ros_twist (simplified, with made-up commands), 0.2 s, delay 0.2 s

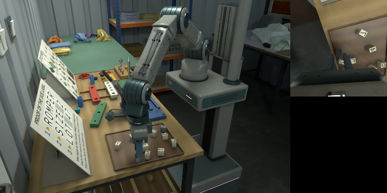R 556 416 53, 1 0 -100, -23 -97 0, 29. Base. Camera 760 981 569, -34 -82 -46, -92 39 -1

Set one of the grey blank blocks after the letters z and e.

twist: {linear: {x: -0.001, y: -0.003, z: -0.047}, angular: {x: 0.00, y: 0.00, z: 0.00}}
gripper: {position: 0.029}
cmd_vel: {linear: {x: 0.000, y: 0.000}, angular: {z: 0.00}}
